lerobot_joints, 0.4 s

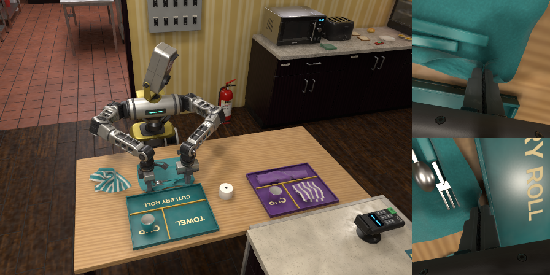R joints 109 20 -114 72 -69 78 -44, 545 -116 37, 5 0 -100, 100 1 5, 2. L joints 105 17 -110 72 109 -81 50, 527 83 21, 0 0 -100, 0 100 0, 2. Torso joints 289. Base. Camera 1707 -229 1178, -77 26 -58, 29 95 4
{"right_j1.pos": 109.3, "right_j2.pos": 20.0, "right_j3.pos": -114.5, "right_j4.pos": 71.8, "right_j5.pos": -69.0, "right_j6.pos": 77.9, "right_j7.pos": -44.2, "right_grip.pos": 2, "left_j1.pos": 105.0, "left_j2.pos": 16.8, "left_j3.pos": -109.7, "left_j4.pos": 71.6, "left_j5.pos": 108.6, "left_j6.pos": -80.8, "left_j7.pos": 50.4, "left_grip.pos": 2, "t1.pos": 288.6, "forward.pos": 0.0, "left.pos": 0.0, "turn_left.pos": 0.0}

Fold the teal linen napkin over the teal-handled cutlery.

{"right_j1.pos": 116.0, "right_j2.pos": 26.3, "right_j3.pos": -116.8, "right_j4.pos": 89.5, "right_j5.pos": -79.1, "right_j6.pos": 68.9, "right_j7.pos": -31.2, "right_grip.pos": 3, "left_j1.pos": 106.6, "left_j2.pos": 17.9, "left_j3.pos": -108.7, "left_j4.pos": 73.3, "left_j5.pos": 109.6, "left_j6.pos": -82.3, "left_j7.pos": 51.8, "left_grip.pos": 3, "t1.pos": 288.7, "forward.pos": 0.0, "left.pos": 0.0, "turn_left.pos": 0.0}
